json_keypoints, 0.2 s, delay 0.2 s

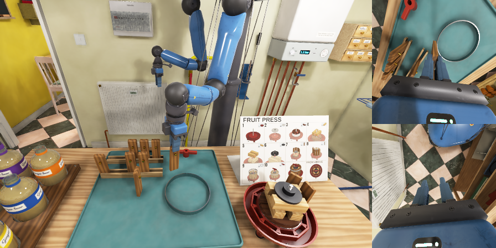R 284 -267 184, 0 0 -100, 0 100 0, 30. L 429 432 179, 1 -2 -100, -6 100 -2, 11. Base. Camera 625 925 617, -37 -76 -53, -91 41 5
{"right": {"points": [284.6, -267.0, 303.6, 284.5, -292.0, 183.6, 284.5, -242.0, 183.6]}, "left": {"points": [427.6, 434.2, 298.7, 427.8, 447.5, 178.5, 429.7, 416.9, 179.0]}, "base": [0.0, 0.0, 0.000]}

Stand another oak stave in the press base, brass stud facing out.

{"right": {"points": [284.6, -267.1, 303.5, 284.5, -292.1, 183.5, 284.5, -242.1, 183.5]}, "left": {"points": [339.2, 486.6, 309.5, 337.6, 492.2, 189.2, 350.8, 477.3, 190.0]}, "base": [0.1, -0.1, 0.000]}
